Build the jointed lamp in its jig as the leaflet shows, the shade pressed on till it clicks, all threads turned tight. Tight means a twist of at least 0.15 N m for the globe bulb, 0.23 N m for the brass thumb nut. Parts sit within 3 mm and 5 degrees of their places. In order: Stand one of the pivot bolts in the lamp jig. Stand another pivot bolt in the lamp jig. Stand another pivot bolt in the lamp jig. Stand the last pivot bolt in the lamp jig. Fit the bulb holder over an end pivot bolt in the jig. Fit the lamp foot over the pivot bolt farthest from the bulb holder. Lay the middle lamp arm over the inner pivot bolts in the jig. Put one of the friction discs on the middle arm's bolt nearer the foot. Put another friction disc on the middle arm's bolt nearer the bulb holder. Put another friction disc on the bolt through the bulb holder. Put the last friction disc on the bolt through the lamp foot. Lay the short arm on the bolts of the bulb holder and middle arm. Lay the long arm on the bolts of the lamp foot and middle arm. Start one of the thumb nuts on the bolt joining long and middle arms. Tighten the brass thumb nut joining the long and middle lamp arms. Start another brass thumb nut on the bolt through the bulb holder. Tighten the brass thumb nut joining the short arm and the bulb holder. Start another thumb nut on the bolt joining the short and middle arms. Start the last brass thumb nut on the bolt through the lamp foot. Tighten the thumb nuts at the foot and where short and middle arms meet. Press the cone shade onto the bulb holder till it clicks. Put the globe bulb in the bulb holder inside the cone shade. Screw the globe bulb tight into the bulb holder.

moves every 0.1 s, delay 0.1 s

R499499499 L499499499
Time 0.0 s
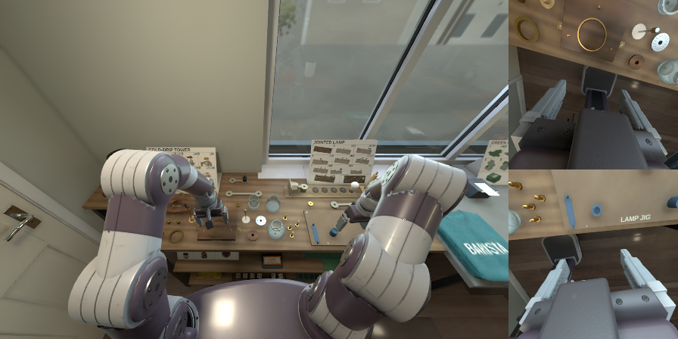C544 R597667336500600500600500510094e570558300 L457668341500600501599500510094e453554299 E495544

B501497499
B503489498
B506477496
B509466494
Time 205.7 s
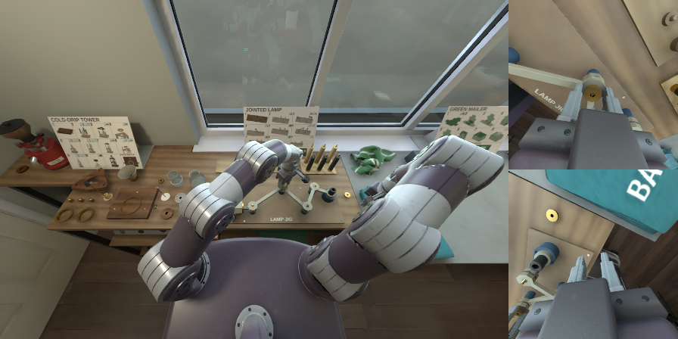C554 R618673325500600500558500418029e585563296 L536689360500600500562500579039e499588318 E500554

L499499499500444500500
L499499499501444500500
L499498499501444500500
L499499499501448500500
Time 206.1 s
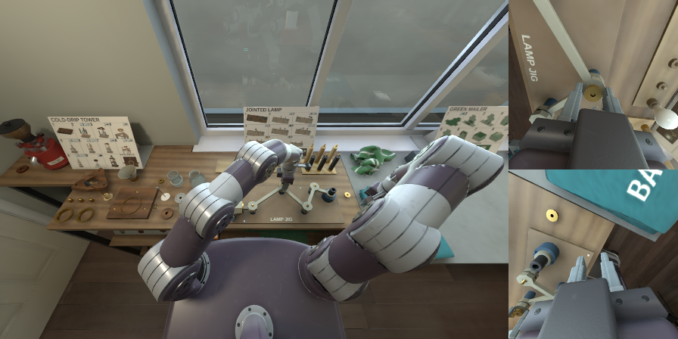C554 R618673325500600500558500418029e585563296 L536689360500600500483500598039e499588318 E500554

L499499499501468500500
L499499499500489500500
L499499499500498500500
L499499499500500500462
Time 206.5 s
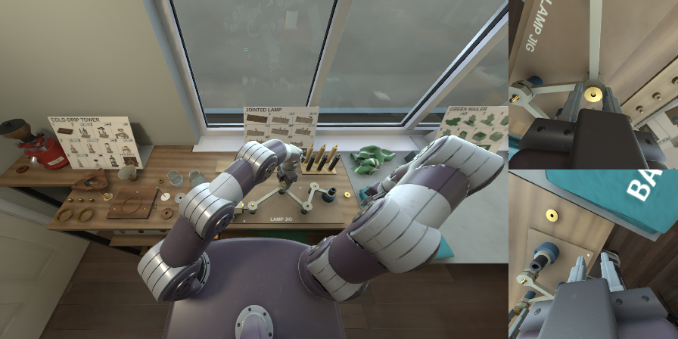C554 R618673325500600500558500418029e585563296 L536689360500600500455500589039e499588318 E500554

hold
hold
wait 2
L500501499
L501503499500503500500
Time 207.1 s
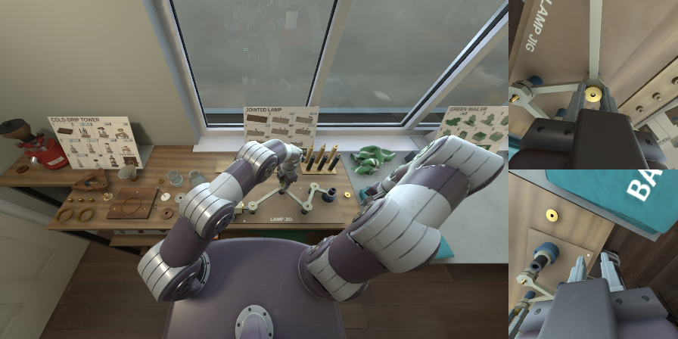C554 R618673325500600500558500418029e585563296 L536689360500600500455500589029e499588318 E500554

L501503499500523499500
L502504499500544499500
L501504499500554499500
L501504499500556499500
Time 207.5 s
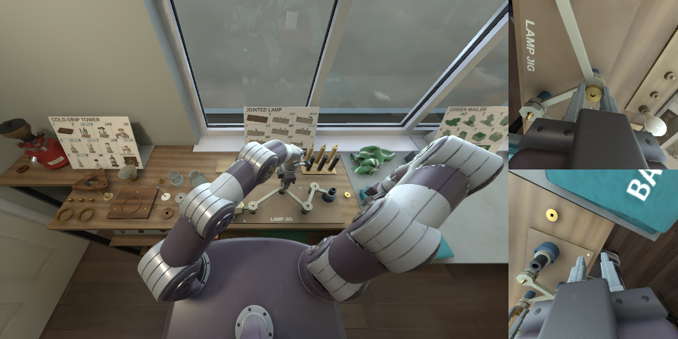C554 R619673325500600500558500418029e585563297 L537689360500600500506500600029e500589318 E500554

L500504499499557499500
L500504499499557500500
L500504500500557499500
L500503500500557499500
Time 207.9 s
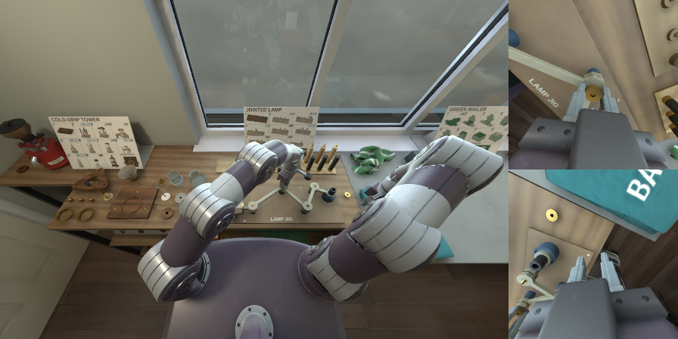C554 R619673325500600500558500418029e585563297 L537689360500600500578501562029e500589318 E500554

L500503500500557499500
L501503500500557499500
L501503500500557499500
L501503500500557499500
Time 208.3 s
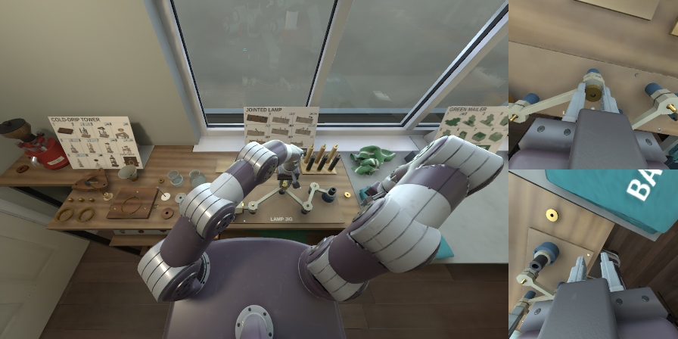C554 R619673325500600500558500418029e585563297 L537689360499600500599501483029e500589318 E500554

L501503500500557499500
L501503500500557499500
L501503499500556499500
L501503499500556499500
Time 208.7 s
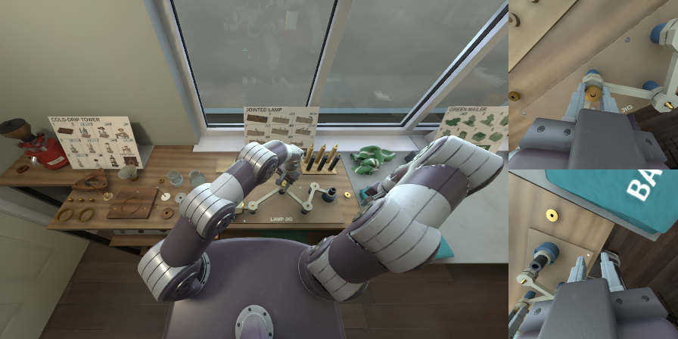C554 R619673325500600500558500418029e585563296 L537689360499600500554501416029e500589318 E500554

L501503499499557499500
L501503499499557499500
L501503499500557499500
L501503499500557499500
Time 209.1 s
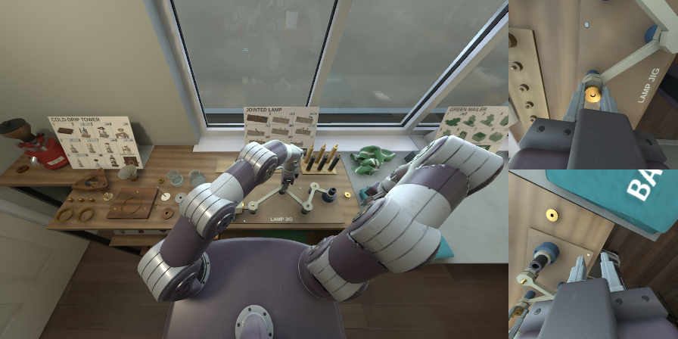C554 R619673325500600500558500418029e585563296 L537689360499600500473499404029e500589318 E500554

L501503499500557499500
L501503499500557499500
L501502499500557499500
L500502499500557498500
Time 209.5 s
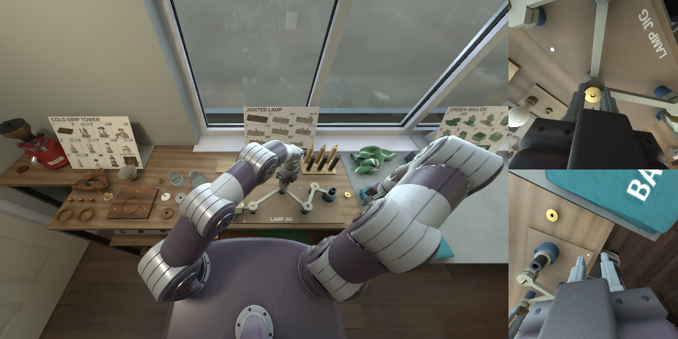C554 R619673325500600500558500418029e585563296 L537689360499600499411499455029e500590318 E500554

L500501499500557498500
L499501499500553499500
L499501499501533499500
L500501499501513499500
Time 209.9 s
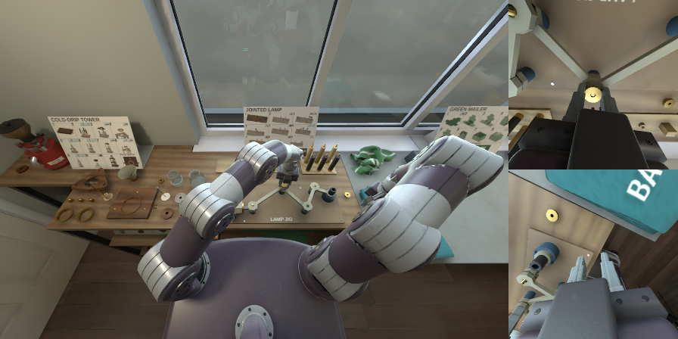C554 R619673325500600500558500418029e585563296 L536689360499600500403499523029e500589318 E500554

hold
hold
L499499499500500500500
hold
hold
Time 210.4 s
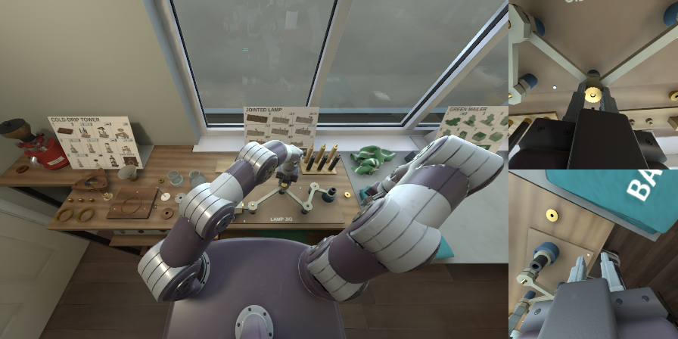C554 R618673325500600500558500418029e585563296 L536689360499600500403499525029e500589318 E500554

hold
L499499499500500500510
L499499499500500500509
hold
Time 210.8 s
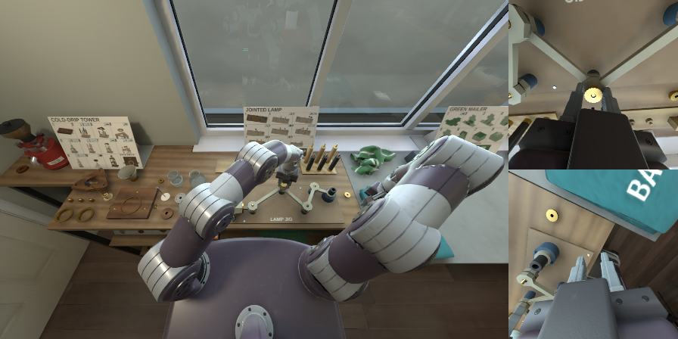C554 R618673325500600500558500418029e585563296 L536689360499600500403499525038e500589318 E500554

hold
L499499499500499499500
L499500499500482499500
L499500499501460499500
L499500499501448500500
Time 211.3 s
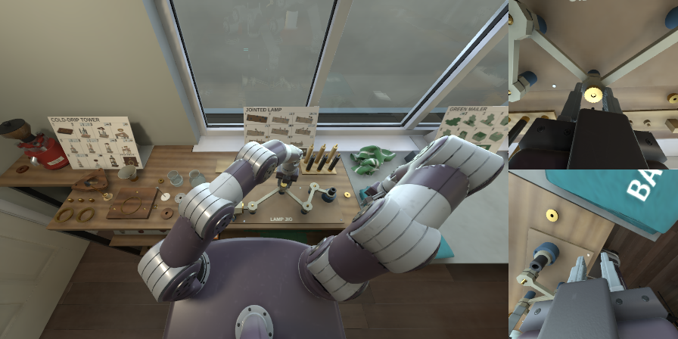C554 R618673325500600500558500418029e585563296 L536689360500600500400500507038e499589318 E500554

L499499499500446500500
L499499499500446500500
L499499499500445500500
L499499499500446500500
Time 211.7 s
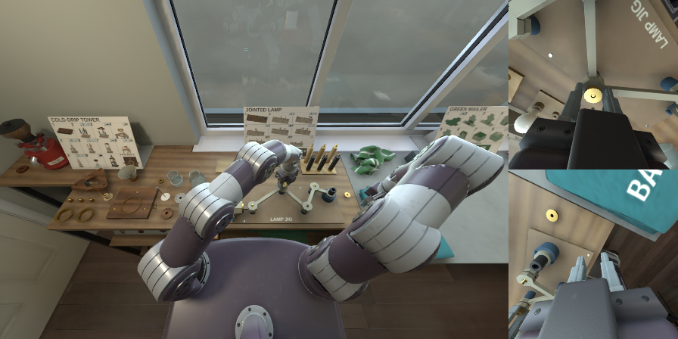C554 R618673325500600500558500418029e584563296 L536689360500600500426500433038e499589318 E500554

L499499499500446500500
L499499499501446500500
L499498499501445500500
L499498499500445500500
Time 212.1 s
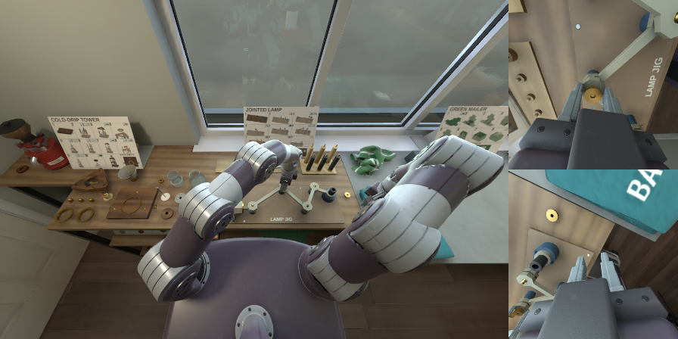C554 R618673325500600500558500418029e585563296 L536689360500600501498501400038e499588318 E500554

L499499499500446500500
L499499499500446500500
L499499499500446500500
L499498499500445500500
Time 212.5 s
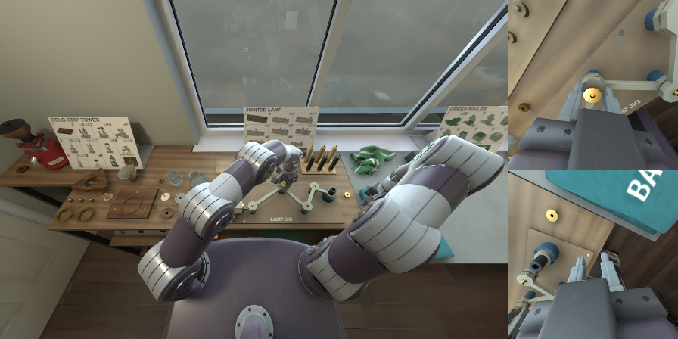C554 R618673325500600500558500418029e585563296 L536689360500600500571500430038e499589318 E500554

L499499499500445500500
L499499499500446500500
L499499499501446500500
L499498499501446500500
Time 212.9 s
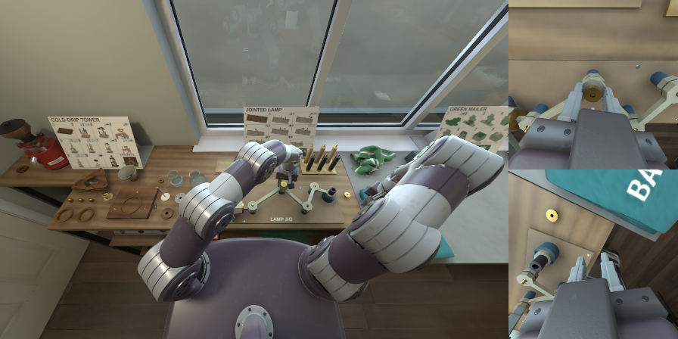C554 R618673325500600500558500418029e585563296 L536689360500600500600500503038e499589318 E500554

L499498499500446500500
L499499499500445500500
L499499499501447500500
L499499499501464500500
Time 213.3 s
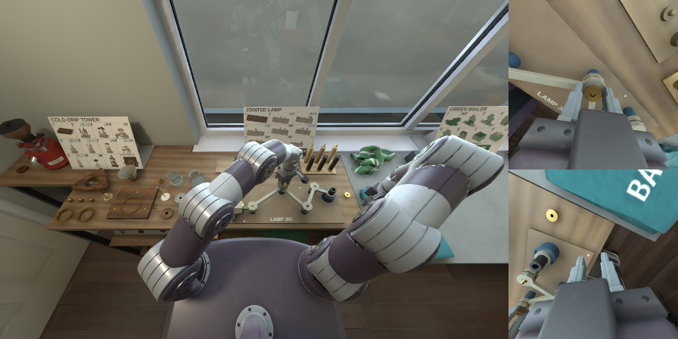C554 R618673325500600500558500418029e585563296 L536689360500600500566500575038e499589318 E500554

L499499499500485500500
hold
L499499499500500500462
hold
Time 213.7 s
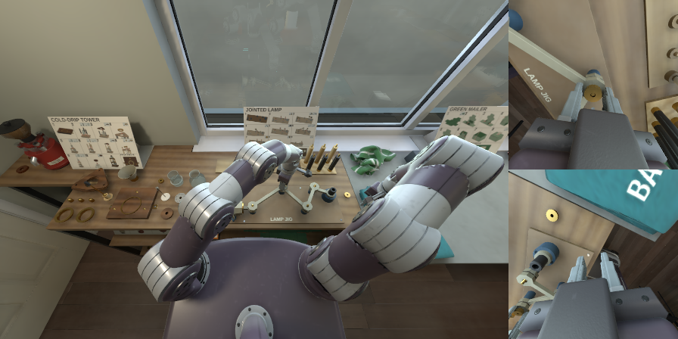C554 R618673325500600500558500418029e585563296 L536689360500600500547500588038e499589318 E500554

hold
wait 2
L500501499
L501503499500502499500
L502503499500519499500
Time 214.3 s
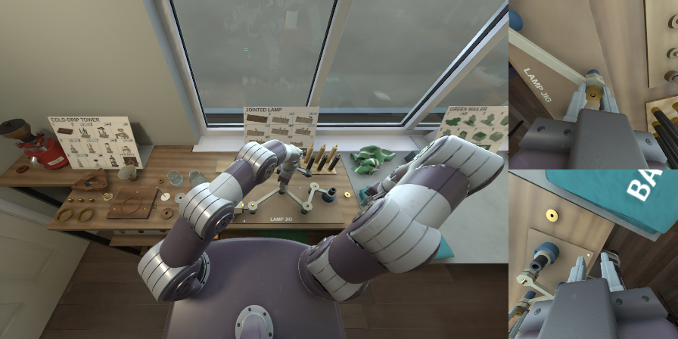C554 R618673325500600500558500418029e585563296 L536689360499600500548501588028e499589318 E500554

L502503499500540499500
L502503499500552499500
L501503499500555499500
L501503499500555499500
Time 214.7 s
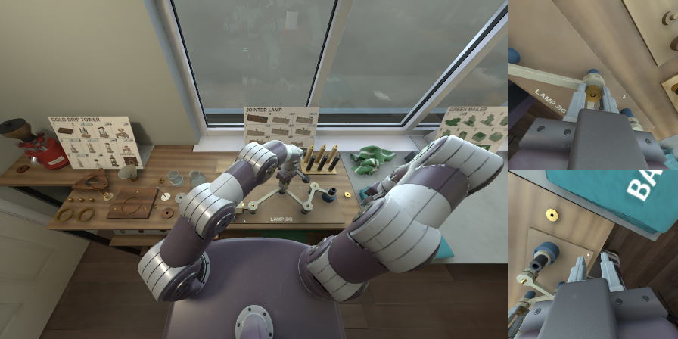C554 R619673325500600500558500418029e585563296 L537689360499600500588501547028e500589318 E500554

L501503500500555499500
L502503500499556499500
L502503499499556499500
L502503499500556498500
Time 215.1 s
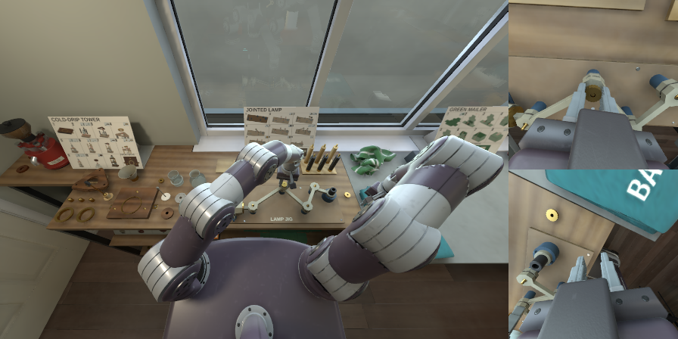C554 R619673325500600500558500418029e585563297 L537689360499600500595501468028e500590318 E500554

L502503499500556498500
L502503499500556499500
L502503499500555499500
L502503499500555499500
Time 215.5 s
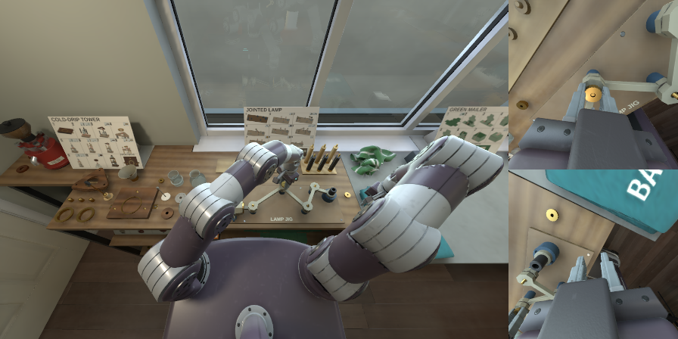C554 R619673325500600500558500418029e585563296 L537689360499600500541500409028e500590318 E500554

L502503499500556499500
L502503499500556499500
L502503499500555499500
L502503499500555499500
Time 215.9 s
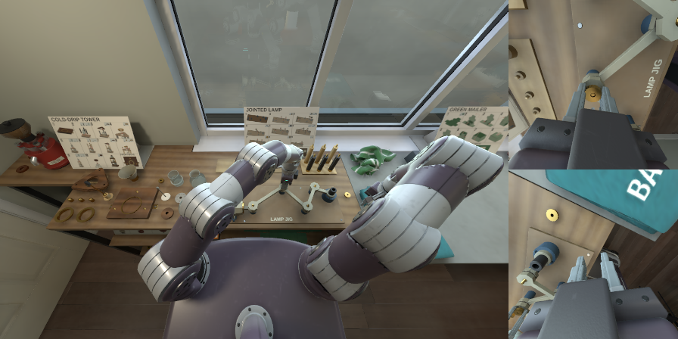C554 R619673325500600500558500418029e585563296 L537689360500600500462500407028e500590318 E500554

L502503499500555499500
L502503499500545499500
L501502498500531499500
L501502498500523499500
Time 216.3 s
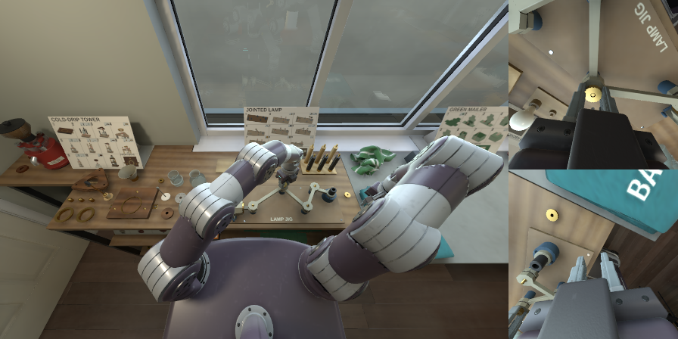C554 R619673325500600500558500418029e585563296 L537689360499600500412499453029e500590318 E500554

L500501499500521499500
L500501499500515499500
hold
hold
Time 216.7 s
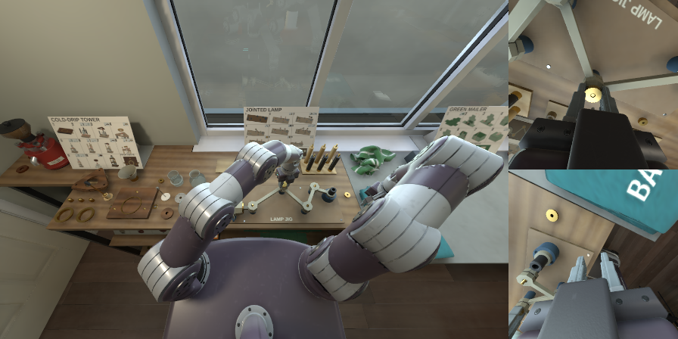C554 R619673325500600500558500418029e585563296 L536689360500600500403500474029e500589318 E500554

L499499499500500500500
hold
hold
hold
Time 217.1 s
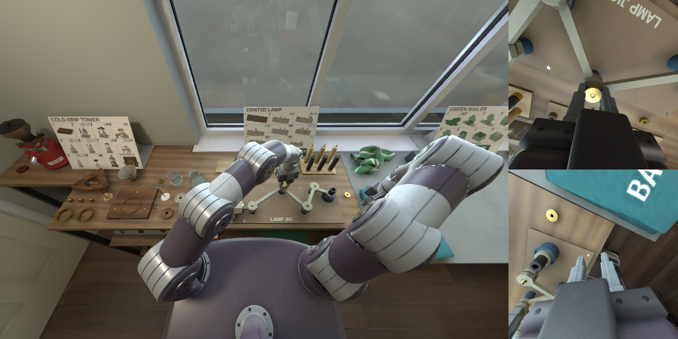C554 R618673325500600500558500418029e585563296 L536689360500600500403500474029e499589318 E500554

L499499499500500500516
hold
hold
hold
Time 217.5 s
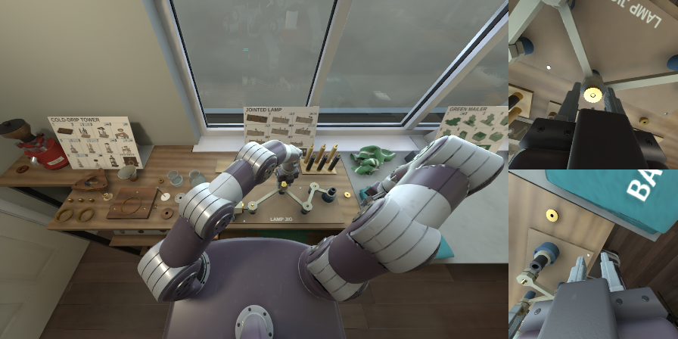C554 R618673325500600500558500418029e584563296 L536689360500600500403500474045e499589318 E500554

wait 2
R500499506500500500517 L499492499500502500500
R501500515500499500500 L499484499500501500500
R502502526500498500500 L493475499500493499500
R504504535501497500500 L484472498500484500500
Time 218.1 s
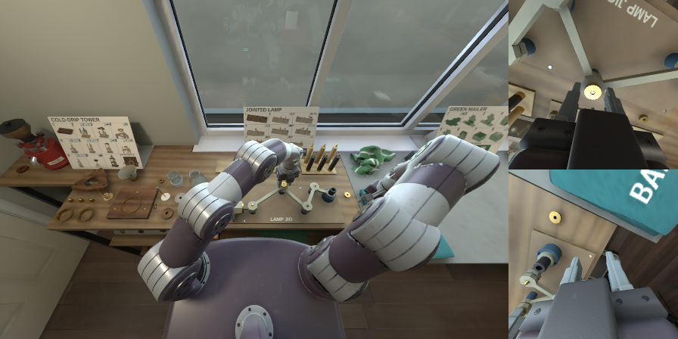C554 R619674330500600499558500419046e585565300 L536685360500600500403500474045e498584317 E500554

R505510540501497500500 L473474498500479500500
R505517541501498499500 L465480498500478500500
R504526537501497499500 L460485497500477500500
R503533530501497500500 L457489497499477501500
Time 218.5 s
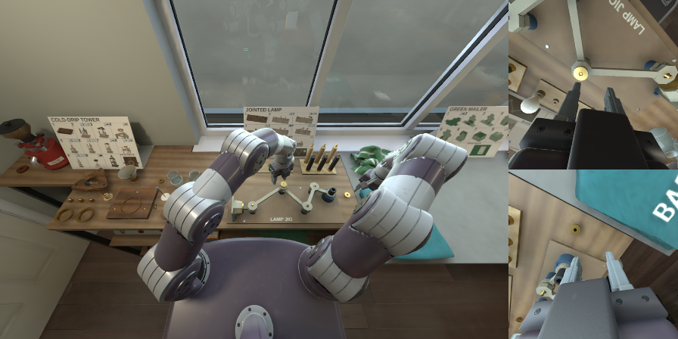C554 R621679347500600499561499421046e588576311 L524675360501600501415501447045e489572315 E500554

R502536521501497500500 L456493497499477501500
R501536512501497499500 L456495497500477501500
R500528505 L456497497500477501500
R499519501 L456497497500477501500
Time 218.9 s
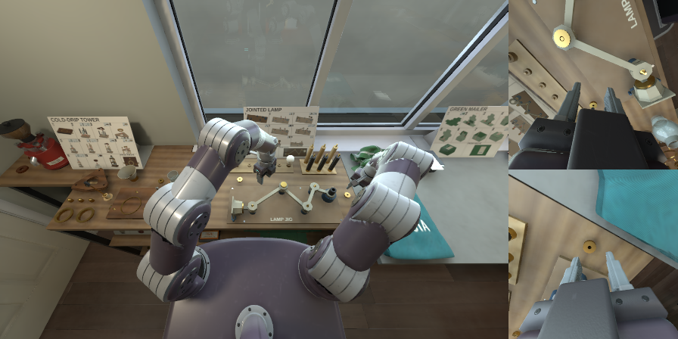C554 R622695355500600499565499424046e591590317 L506672359501600501438501422045e479565313 E500554

R499509500 L456499496499477501500
L456500497499477500500
L456500497500477500500
L456499498500477501500
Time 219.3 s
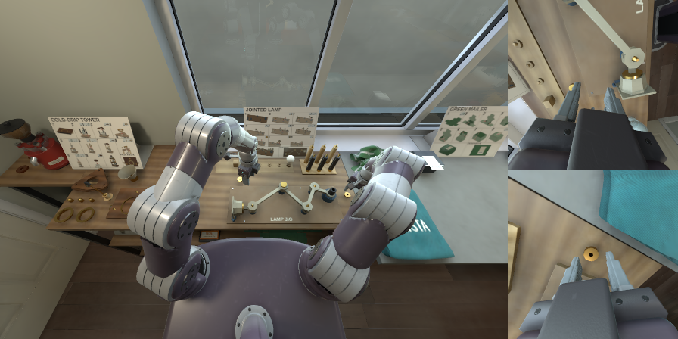C554 R622699355500600500565500424046e591592318 L488672358501600500468501405045e469562313 E500554

L456500497500477501500
L456500497500477501500
L457500497500477501500
L457500497500477501500
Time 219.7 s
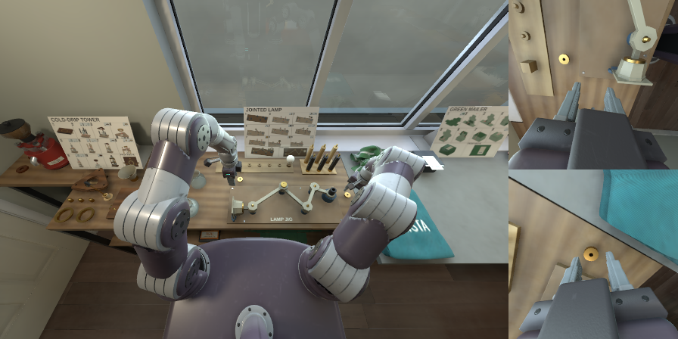C554 R622699355500600500565500424046e591592318 L470672357501600501501501400045e460560313 E500554

L459502497499478501500
L463504498499480501500
L473506499500485501500
L483507499501490500500
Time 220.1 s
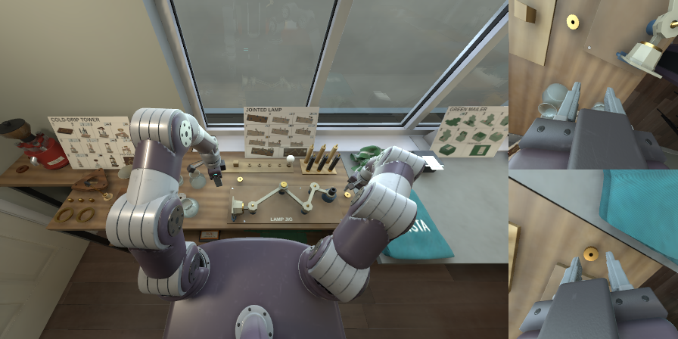C554 R623698355500600500565500424046e592592318 L454673357500600500531500405045e452560314 E500554

L492505499500495500500
hold
hold
hold
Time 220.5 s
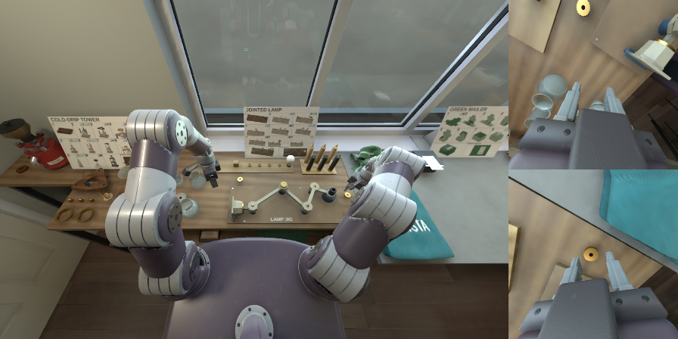C554 R623699355500600500565500424046e592592317 L451675357500600500537500407045e451561314 E500554

R498504500500499500500
R497509501
R497513502
R498515502501500500500
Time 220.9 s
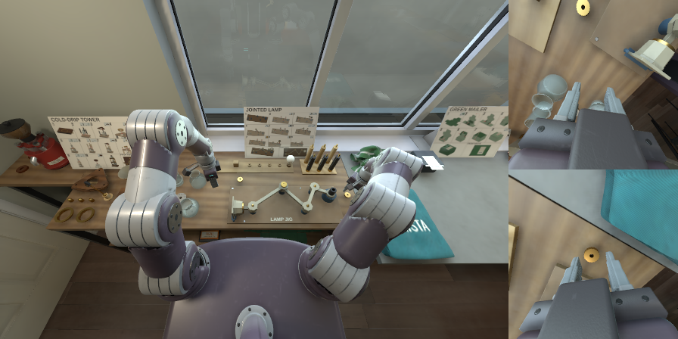C554 R622701356500600500566500424046e592595319 L451675357500600500537500407045e451561314 E500554

R498514500
R499509499
R499504499
hold
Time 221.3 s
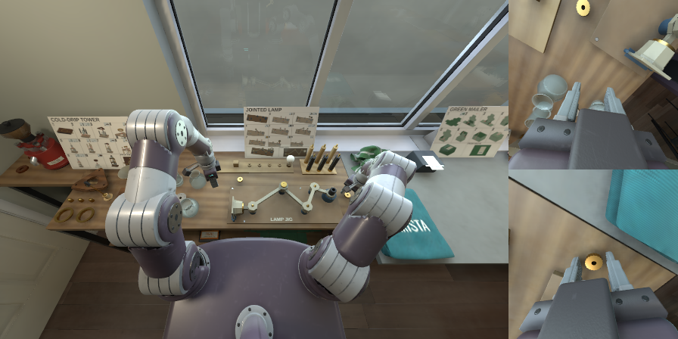C554 R622707356500600500566500424046e592599319 L451675357500600500537500407045e451561314 E500554

hold
R499498499500500500460
R500498499500500500460
R500499499500500500471
